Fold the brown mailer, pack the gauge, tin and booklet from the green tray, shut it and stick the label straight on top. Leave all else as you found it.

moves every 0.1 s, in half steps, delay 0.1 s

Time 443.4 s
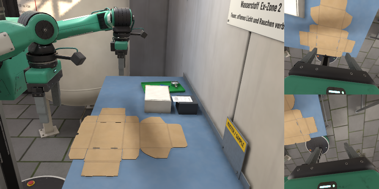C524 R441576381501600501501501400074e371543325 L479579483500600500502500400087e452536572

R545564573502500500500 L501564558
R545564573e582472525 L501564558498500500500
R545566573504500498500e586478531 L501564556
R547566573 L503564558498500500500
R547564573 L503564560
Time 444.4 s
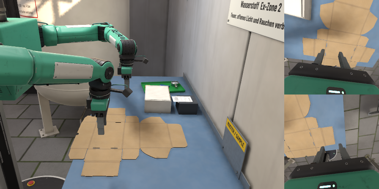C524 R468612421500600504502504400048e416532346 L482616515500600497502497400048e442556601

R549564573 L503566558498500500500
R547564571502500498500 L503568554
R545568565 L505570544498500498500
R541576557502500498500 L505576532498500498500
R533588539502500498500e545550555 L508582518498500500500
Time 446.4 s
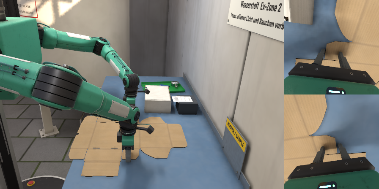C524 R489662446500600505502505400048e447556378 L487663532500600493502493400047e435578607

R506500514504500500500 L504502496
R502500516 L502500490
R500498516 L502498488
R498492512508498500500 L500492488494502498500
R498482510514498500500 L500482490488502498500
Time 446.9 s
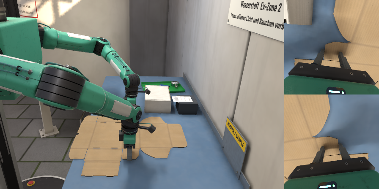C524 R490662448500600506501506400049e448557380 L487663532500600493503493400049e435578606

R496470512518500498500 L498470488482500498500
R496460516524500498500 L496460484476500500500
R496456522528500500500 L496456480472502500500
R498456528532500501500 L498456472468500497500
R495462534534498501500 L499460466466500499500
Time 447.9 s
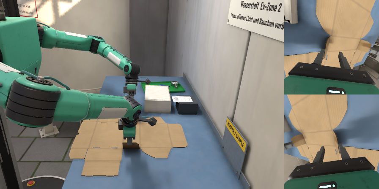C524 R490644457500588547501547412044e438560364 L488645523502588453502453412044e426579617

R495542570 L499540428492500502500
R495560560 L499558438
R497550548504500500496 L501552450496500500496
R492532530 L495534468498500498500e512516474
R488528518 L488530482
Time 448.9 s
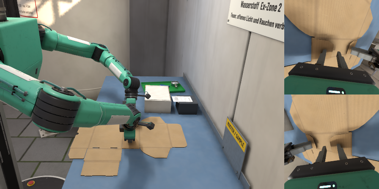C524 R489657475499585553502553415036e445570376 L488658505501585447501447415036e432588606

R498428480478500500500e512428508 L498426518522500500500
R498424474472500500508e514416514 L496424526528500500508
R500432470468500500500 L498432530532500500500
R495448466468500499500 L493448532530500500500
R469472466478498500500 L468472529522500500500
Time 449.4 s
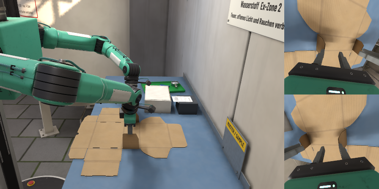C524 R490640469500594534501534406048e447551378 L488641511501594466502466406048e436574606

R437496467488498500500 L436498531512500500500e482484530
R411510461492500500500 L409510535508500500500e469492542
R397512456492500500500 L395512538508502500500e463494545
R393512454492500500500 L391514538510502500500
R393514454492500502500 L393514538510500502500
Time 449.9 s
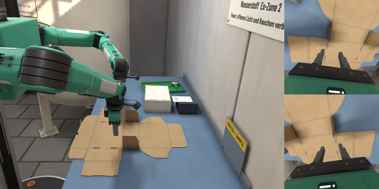C524 R472639459500598520502520402048e442542371 L470639520501598479502479402048e431569615

R395514454492500502500e469520454 L391516540508500502500
R395516456490500500500e471526456 L393518540508500502500
R399528460490500500500e475540462 L397530536510500502500
R411544467490500502500e482558474 L410544531510500500500
R438560479492500502500 L438560517508500500500
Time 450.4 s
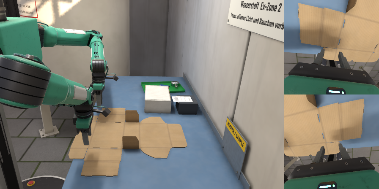C524 R443644447500599512502512401048e434547359 L441645531500599488502488401048e419571626

R468568493494500500500 L468568505506500502500
R486558500e508550512 L488558500504500502500
R496540500e494550498 L496540500
R496526500e494534496 L496526500
R496518500e498520500 L496518498
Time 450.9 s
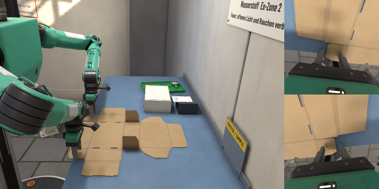C524 R435660445500600507501507400048e434562359 L432661533500600493502493400048e417579625

R498514500 L498514500
R500510500 L500510500
hold
hold
R498506500
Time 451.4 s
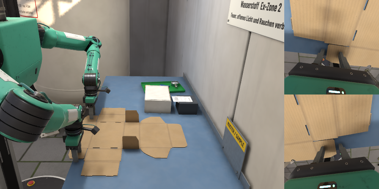C524 R434663444500600507501507400048e433565359 L432663533500600493502493400048e418580624

R498510500
hold
hold
R498506504 L498504500
R496502508 L498502500
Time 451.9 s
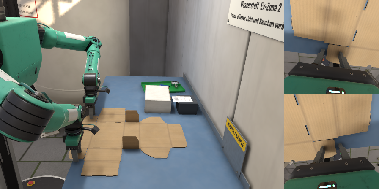C524 R434663444501600506501506400048e434566359 L432663533500600493502493400048e418580624

R496500514 L498502494
R496500518 L498502488
R496500518 L498500484
R496498516 L498498484
R498492508506500500500 L498492488492502500500e500492502
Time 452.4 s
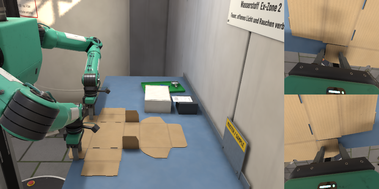C524 R434663448500600506501506400049e436566361 L432663532500600494502494400049e419581623

R498482506512500500500 L498482490488502498500
R498470510518500500500 L498470490482500498500
R498464514524500500500 L498464488476500500500
R498458518530500500500 L498458482472500500500
R498456524532498500500 L498456476468500500500
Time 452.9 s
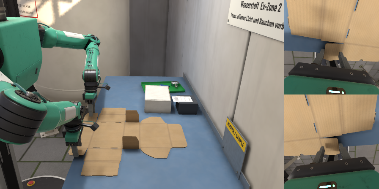C524 R434657448500598519501519402050e431564356 L432657530500598481502481402050e415578627

R498460532534500501500 L498460468466500499500
R497466536534500501500 L499466464466500499500
R497476542534500501500e480506484 L499474458466500499500
R497486546534500501494e490510494 L501484454466500499494
R497500558526498502500e514524516 L499500442474500500500
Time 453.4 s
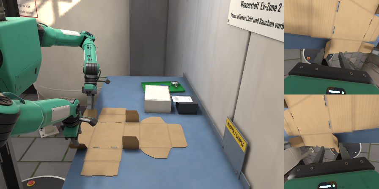C524 R434646455500590544501544410049e421561347 L432646524501590456502456410049e406574634

R497516570516498502496e537538539 L499516430482500500493
R497538572e547552549 L501538426
R497558562506500504500e545556553 L501558436
R497554550506500504496 L501556448496500500495
R493536532 L497536468e518526474
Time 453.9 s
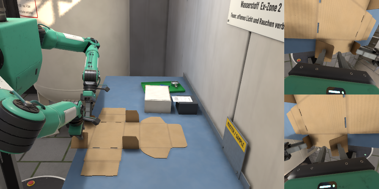C524 R435652471499585552501552415036e429570355 L433652508500585448502448415036e414583626

R490530516 L490530484
R494524508 L494524492
R498514502 L498514496
R500502500498500500500 L502500500
R500474494494500500500 L500474506506500500500
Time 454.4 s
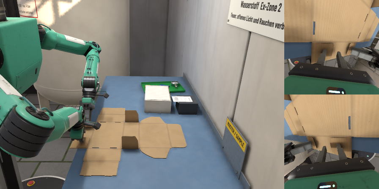C524 R433658474499585553501553415035e432576360 L432659504501585447502447415036e417588622

R500446488488500500504 L500448512512500500504
R500430480478500500500 L498430518520502500500
R498426474472498500511 L498424524528502500508e538444487
R498434470468498499500 L498432530532500501500e542440483
R500448468468500496496 L503448534532500500497e536448483
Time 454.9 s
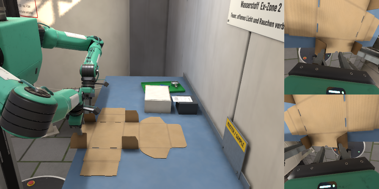C524 R434642469499593537501537407048e435564361 L432643509501593463501463407048e421579621

R506472472476502484500 L525472534524500500500
R510496478484504472500e512486516 L551494535518500500500
R514508476485504460500 L575512533516500500500
R520510474485506454500 L590522529518500500500
R518512476485506450500 L594532519518500500500
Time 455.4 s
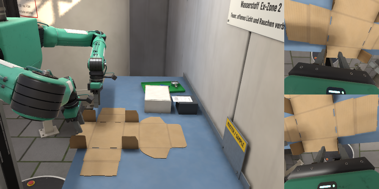C524 R437638462524596517504517402044e440556366 L445639519500598482502482402045e427570619

R514516478485506450500 L588544507518500500500
R504522488487506454500 L564558501516500498500e537514453
R494524496489506460500 L536566501514500498500
R490518500490504470500e523546562 L512558500512500498500
R492512500492502478500e527510564 L500540500
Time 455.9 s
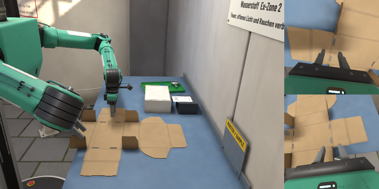C524 R439644458561579504502503400044e446570378 L463654521500600497502497400045e436573608

Re519490542 L498520500504500498500
hold
L498498498500500500500
R498500498500500500500
hold
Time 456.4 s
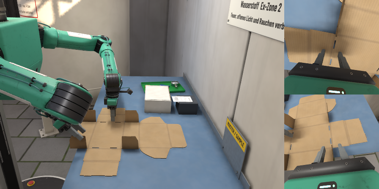C524 R438645458567574501502500400044e450571387 L463658520500600500502500400045e437575605

hold
hold
R496498500
L496498500
R496498500
hold
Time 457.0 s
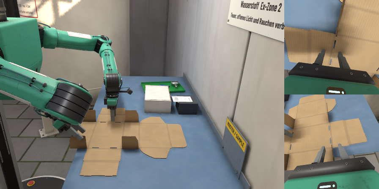C524 R438645458567574501502500400044e450571387 L463658521500600500502500400045e437575605

hold
hold
R476520500500502500500e519490544 L496512498500500500495
R458538499e531488590 L496526496
R464534501e527488584 L496530500
R476522500e515492556 L498524502
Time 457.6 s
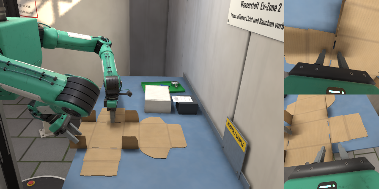C524 R433650459567574501501500400044e454570397 L463662520500600500502500400040e437577605

R486510496e506496526 L498512498
L498508498
hold
R500500500500500500460
R500500500500500500460
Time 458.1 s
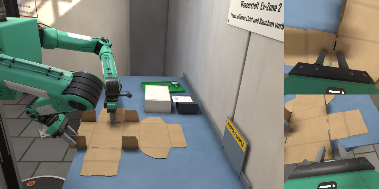C524 R431652458567574501501500400042e456570405 L463663520500600501502501400040e437578604

R500498500500500500468
hold
hold
hold
R500496498498500510500
R504492498498500520500
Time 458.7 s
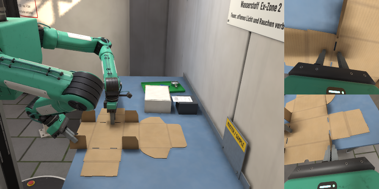C524 R431652459567574501501501400002e456569405 L463663520500600500502500400040e437578604

R510490496498500530500
R514488496497500538500e483438424
R518488496497500546500e469454406
R522488496497502550500e465470407
R524490496497502552500e471466432 Le498506502
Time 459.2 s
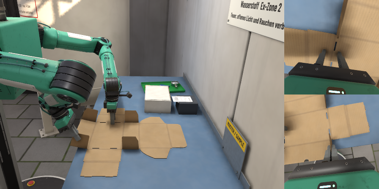C524 R434650459542591500502499400002e452556389 L463663520500600500502500400039e437578604

R526494498499502552500
R528496498497502552500
R528500498497502550500
R528504500497502550500
R528506500497502550500
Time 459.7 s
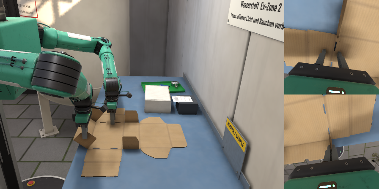C524 R441647459494600499502499400002e447548378 L463663520500600500502500400039e437578604

R528512500497502548500
R526514500497502548500
R524516500497502546500
R522518500497502542500 L498508502498500498500
R518520500497500538500 L498506502500500486500
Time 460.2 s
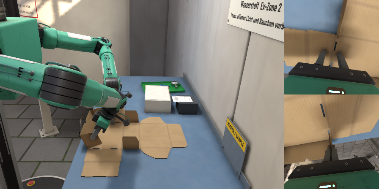C524 R449648459447585499502500400002e450559383 L463663520500600500502500400039e437578604

R514520500497500534500 L496506502500500474500
R508518500498500526500 L496504500498500468500
R504516500498500518500 L494504500499500466500
R500514500498500508500 L494504500501500468500
R496510500498502500540 L494504500500500470500e494514502
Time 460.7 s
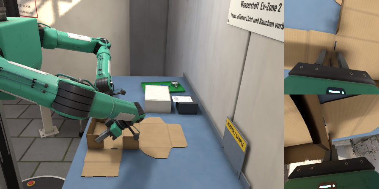C524 R453651459423563498502500400002e452571392 L463662520524597501502500400040e435579606

R496510500498502496540 L494506498498500482500
R496508500498500496540
R498500500498500498521
hold
hold
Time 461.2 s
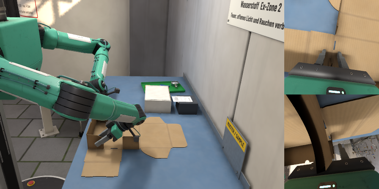C524 R453653459422563498502499400044e452572393 L463662520537593500502500400040e434581607

hold
hold
R526484500e506490514
R554472501e512486528
R576468503e513490540
R588474503e513500552
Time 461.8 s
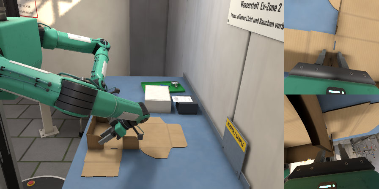C524 R459649459422563498502499400044e453570395 L463662520537593500502500400040e434581607

R596486502502498500500e515512570
R596502502
R584518501
R568530499
R544534499
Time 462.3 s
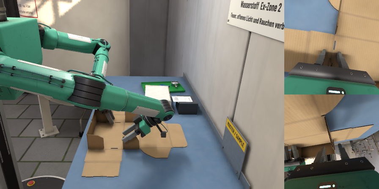C524 R484647460422562499502500400044e456574414 L462662520536593500502500400040e434581607

R522530500500498498500
R506518498
hold
R496500498
R496498500498500500460
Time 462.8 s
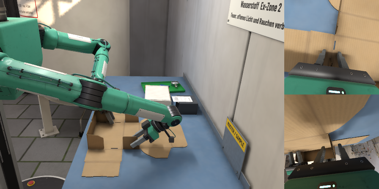C524 R491653459422563498503500400044e455582427 L462662520537593500502500400040e434581607

R496498500498500500460
R496498498500500500460
R496498498500500500479
hold
hold
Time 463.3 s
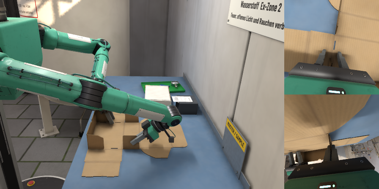C524 R491654460422563498503500400002e455582427 L462662520537593500502500400040e434581607

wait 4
R494498496
hold
hold
hold
R492494496500498490500
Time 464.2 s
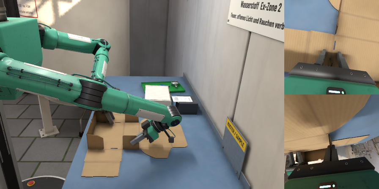C524 R491654459422563498502500400002e455582427 L462662520537593500502499400040e434581607

R490490496500498480500
R486488496502498470500
R482486496501498460500
R478486496501498454500e497424414
R476486496503498450500
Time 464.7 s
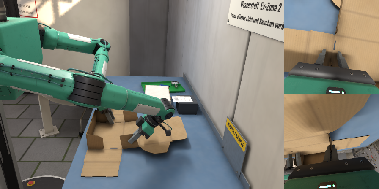C524 R488651459438578499502500400002e456569408 L462662520536593500502499400040e434581607

R474488498503498448500
R474488498501496448500
R472492498501496450500 L498508502
R472494498501498450500
R472496498501498450500
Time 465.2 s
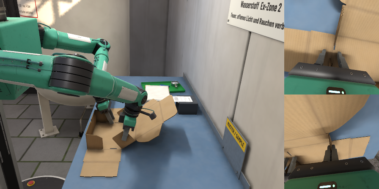C524 R482649459481598500502500400002e452551388 L462662520536593500502499400040e434581607

R472498498501496450500e488474478
R472502498501498450500e490504478
R474506500501498452500e494522482
R476508500501498452500e498532490
R478508502501498454500e502540500
